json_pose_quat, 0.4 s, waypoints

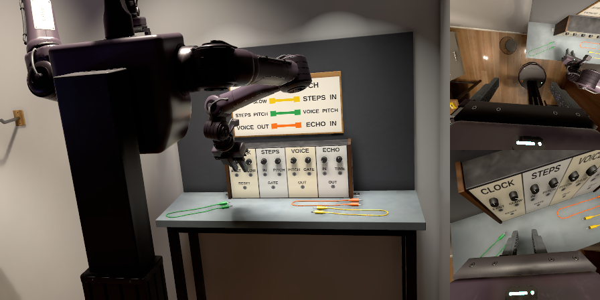R 530 -138 159, 58 -15 -80, -26 -97 0, 28. L 464 173 578, 0 0 -100, 0 -100 0, 110. Base. Camera -1041 -566 640, 93 28 -24, 26 -96 -10
{"right": {"position": [0.530, -0.138, 0.159], "rotation": [0.041, 0.940, -0.122, 0.315], "gripper": 0.028}, "left": {"position": [0.464, 0.173, 0.578], "rotation": [0.000, -1.000, 0.000, 0.001], "gripper": 0.110}, "base": [0.000, 0.000, 0.000]}

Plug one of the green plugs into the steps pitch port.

{"right": {"position": [0.541, -0.094, 0.113], "rotation": [0.102, 0.895, -0.317, 0.295]}, "left": {"position": [0.463, 0.173, 0.579]}}
